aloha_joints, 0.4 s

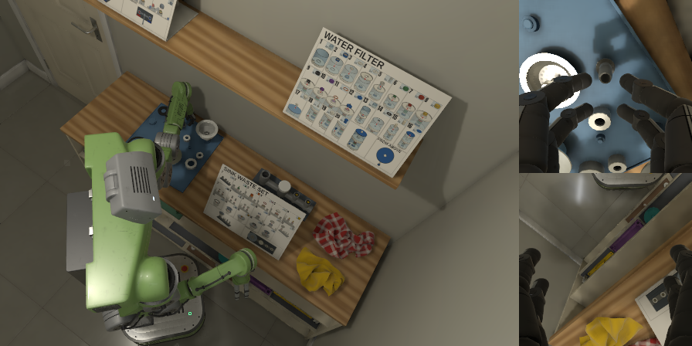R joints -11 -53 92 79 105 165 26, 362 -140 191, 0 0 -100, 0 100 0, 126, tips 18 -74 147, 18 74 147, -18 74 147, -18 -74 147. L joints 72 26 35 32 142 114 -102, 244 718 66, 0 0 -100, 99 14 0, 27, tips 19 22 147, 18 -22 147, -18 -21 147, -18 21 147. Torso joints 773. Base. Camera 192 -468 1775, 19 43 -88, 97 -20 12
[1.264, 0.455, 0.607, 0.565, 2.480, 1.992, -1.783, 0.22, 0.019, 0.022, 0.147, 0.018, -0.022, 0.147, -0.018, -0.021, 0.147, -0.018, 0.021, 0.147, -0.197, -0.920, 1.605, 1.378, 1.833, 2.875, 0.460, 1.00, 0.018, -0.074, 0.147, 0.018, 0.074, 0.147, -0.018, 0.074, 0.147, -0.018, -0.074, 0.147, 0.773, 0.000, 0.000, 0.000]

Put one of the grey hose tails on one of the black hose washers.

[1.264, 0.485, 0.516, 0.555, 2.533, 1.885, -1.729, 0.10, 0.019, 0.014, 0.147, 0.018, -0.014, 0.147, -0.018, -0.012, 0.147, -0.018, 0.012, 0.147, -0.197, -0.920, 1.605, 1.379, 1.833, 2.875, 0.459, 1.00, 0.018, -0.074, 0.147, 0.018, 0.074, 0.147, -0.018, 0.074, 0.147, -0.018, -0.074, 0.147, 0.773, 0.000, 0.000, 0.000]
